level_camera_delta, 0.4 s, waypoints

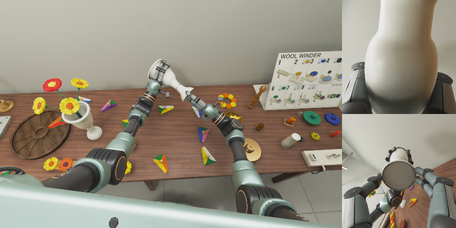R 83 571 472, -76 -20 62, 18 85 50, 67, tips 0 -43 145, 12 41 146, -12 41 147. L -20 526 602, 48 -36 80, 8 93 37, 45, tips 0 34 143, 12 -24 145, -12 -31 145. Base. Camera 756, 0 84 55, 100 0 0

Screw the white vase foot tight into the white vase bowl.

R500499499433482556486t500522497i500482497m500483498 L501499500500499500485t500471492i500515497m500529490 B500500500
